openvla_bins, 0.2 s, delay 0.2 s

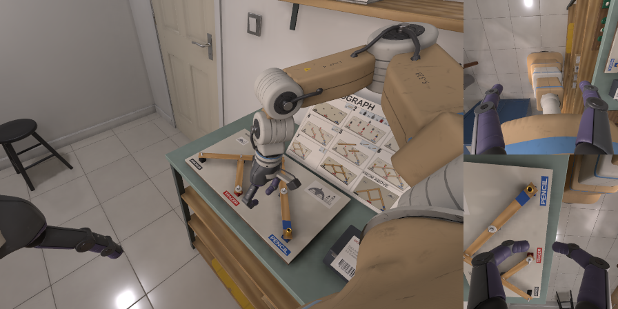R 80 119 610, -1 74 67, -74 45 -50, 34, tips 0 -25 130, 0 25 131. L -209 155 258, 0 75 67, 76 -43 48, 126, tips 0 75 146, 0 -74 147. Base. Head -40 42. Camera 639, 0 -74 -67

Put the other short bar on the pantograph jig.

128 128 128 128 128 128 69 128 128 128 128 128 128 128 128 128 128 128 128 255 128 128 128 128 128 128 83 128 128 128 128
